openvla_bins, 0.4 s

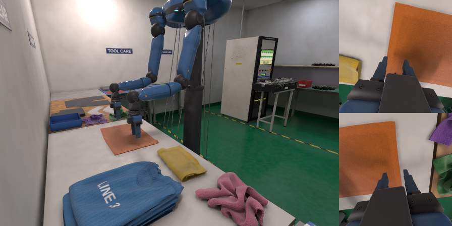R -404 29 1332, 0 96 29, -54 -24 80, 44. L -196 126 1012, 1 96 30, -55 -24 80, 44. Base. Camera 1278, -1 -96 -29

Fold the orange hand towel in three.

131 138 129 128 129 128 119 128 138 130 128 129 128 119 128 128 128
